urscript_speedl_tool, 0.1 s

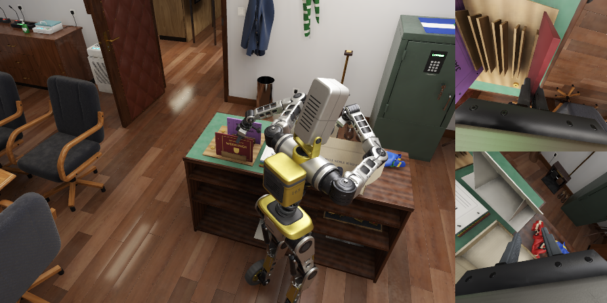R 621 1039 1530, 6 77 64, 73 -47 50, 42. L 35 1209 1601, -34 93 13, -35 0 -94, 6. Base. Camera 2170, -2 63 78, 100 2 0

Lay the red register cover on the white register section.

speedl(in_tool([0.000, 0.000, 0.000, 0.00, 0.00, 0.00]), a=5) # right
rq_move(158) # right
speedl(in_tool([-0.009, 0.000, -0.023, 0.00, 0.00, 0.00]), a=5) # left
rq_move(255) # left
set_base([0.000, 0.000, 0.00])
